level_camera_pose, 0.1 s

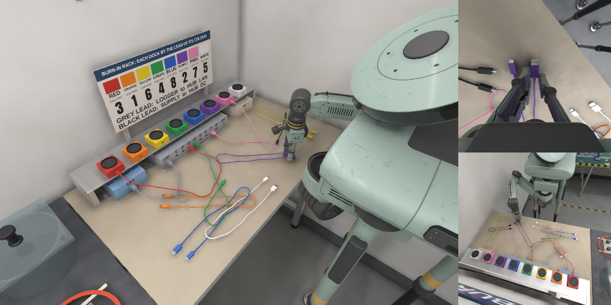R 238 704 762, 0 100 0, 3 0 -100, 15. Base. Camera 1582, 0 67 74, 100 1 0
R559676440500600500503500400015 B500500500

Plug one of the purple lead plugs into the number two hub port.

R557669442500600500510500401008
